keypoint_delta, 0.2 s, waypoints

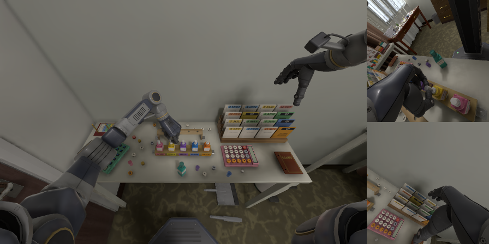R 342 258 370, 0 100 0, 0 0 100, 96, tips 15 -12 123, 21 106 124, 4 106 125, -13 107 122, -28 104 102. L -62 579 389, 1 100 0, -76 0 64, 2, tips 17 -34 106, 19 -57 108, 6 -45 65, -10 -42 58, -22 -41 53. Base. Head 0 48. Camera 693, 0 74 67, 100 0 0

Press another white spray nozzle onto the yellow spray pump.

R500500500 L498503500510500495503499501t500499499i500504498m500500500r500500500l500500500 B500500500 E500500
